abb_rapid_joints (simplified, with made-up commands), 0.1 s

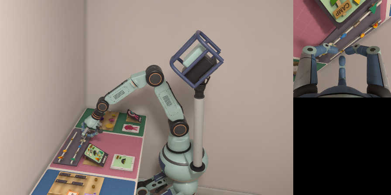R joints 7 14 107 4 23 -14, 540 -61 99, 42 -4 -91, 91 8 42, 20, tips 0 -20 132, 15 9 131, -15 9 131. Torso joints 165. Base. Camera 495 1226 1004, -22 -88 -43, -98 19 11
MoveAbsJ [6.6,14.3,107.2,4.3,22.6,-14.0], v10, fine, tool0;
g_MoveTo 20.1;
Set_thumb [0.0,-19.7,131.7];
Set_index [14.5,8.6,131.4];
Set_middle [-15.2,8.9,131.5];
Set_torso [164.5];
Set_base [0.0,0.0,0.0];

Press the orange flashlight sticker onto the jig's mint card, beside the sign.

MoveAbsJ [8.4,22.2,92.0,2.8,37.9,-17.5], v800, fine, tool0;
g_MoveTo 22.1;
Set_thumb [0.0,-18.9,132.7];
Set_index [16.7,9.5,132.3];
Set_middle [-16.4,9.9,132.3];
Set_base [-0.1,-0.1,0.0];
